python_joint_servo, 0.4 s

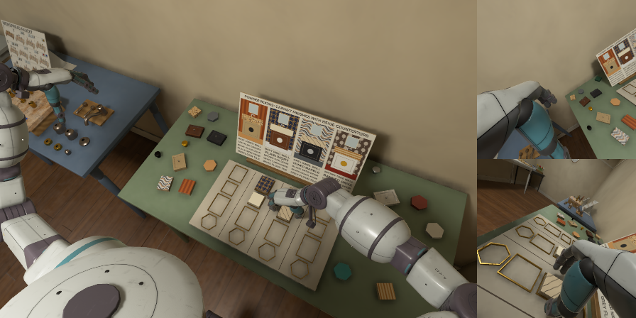R joints 89 45 -97 110 91 -43 -33, 557 -26 62, 0 0 -100, -1 100 0, 69, tips 21 13 153, 34 102 155, 9 103 155. L joints 12 68 55 109 78 -106 1, 439 673 484, 0 0 -100, -100 0 0, 119, tips 21 14 152, 34 -129 154, 9 -130 154. Torso joints 522. Base. Camera 160 -197 1143, 41 35 -84, 49 -86 -13
right.servo_j([1.553, 0.784, -1.687, 1.913, 1.589, -0.756, -0.577])
right.gripper.move(0.069)
right.move_thumb(0.021, 0.013, 0.153)
right.move_index(0.034, 0.102, 0.155)
right.move_middle(0.009, 0.103, 0.155)
left.servo_j([0.217, 1.184, 0.958, 1.909, 1.354, -1.845, 0.014])
left.gripper.move(0.119)
left.move_thumb(0.021, 0.014, 0.152)
left.move_index(0.034, -0.129, 0.154)
left.move_middle(0.009, -0.130, 0.154)
torso.move(0.522)
base.move(0.000, 0.000, 0.000)

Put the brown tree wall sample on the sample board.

right.servo_j([1.562, 0.833, -1.655, 1.861, 1.765, -0.850, -0.844])
right.gripper.move(0.073)
right.move_thumb(0.021, 0.012, 0.153)
right.move_index(0.034, 0.104, 0.155)
right.move_middle(0.009, 0.105, 0.155)
left.servo_j([0.217, 1.185, 0.958, 1.911, 1.354, -1.845, 0.015])
left.move_index(0.033, -0.130, 0.154)
